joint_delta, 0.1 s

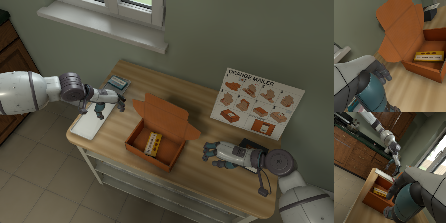R joints 73 70 -56 107 127 -54 -64, 617 -245 1011, 6 37 -93, 16 91 37, 20, tips 21 38 153, 30 78 155, 6 78 155. L joints 108 62 -100 108 77 -41 11, 710 241 942, 0 0 -100, -78 63 0, 76, tips 21 -10 153, 29 -106 155, 6 -106 155. Torso joints 484. Base. Camera 224 -156 1823, 55 15 -82, 34 -94 6

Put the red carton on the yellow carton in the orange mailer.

R501500500499500499500501t500500500i500500500m500500500 L498506501488430489608501t500500500i500500500m500500500 B500500500
